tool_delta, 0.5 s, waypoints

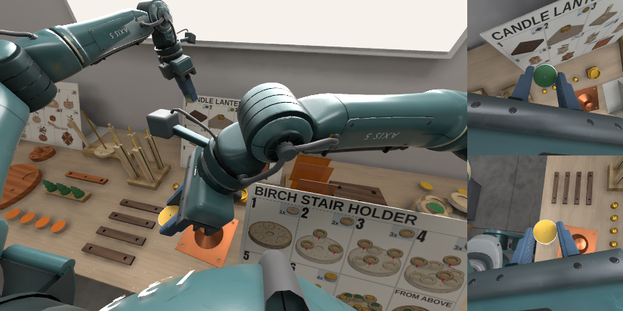R -95 253 140, -64 77 -4, -6 0 100, 36. L -143 237 556, 20 97 17, 68 -1 -73, 36. Base. Head 12 42. Camera 547, 0 67 74, 100 0 0

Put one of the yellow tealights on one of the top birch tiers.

R500500500500500500489 L500500500500500500489 B500413500
